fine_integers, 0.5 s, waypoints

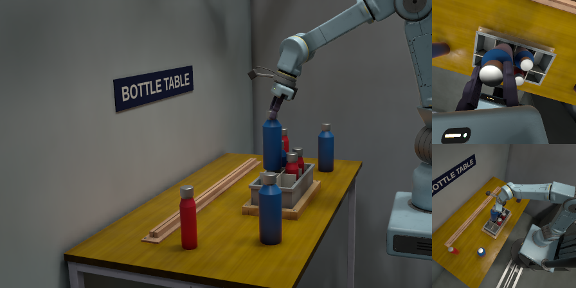R 522 103 271, 36 18 -92, 44 -90 0, 31. Base. Camera 89 1539 515, 38 -90 -22, -92 -38 -4
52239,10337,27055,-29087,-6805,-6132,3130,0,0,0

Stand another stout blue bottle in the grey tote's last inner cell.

52143,10312,19414,-29085,-6821,-6115,0,1,26,0
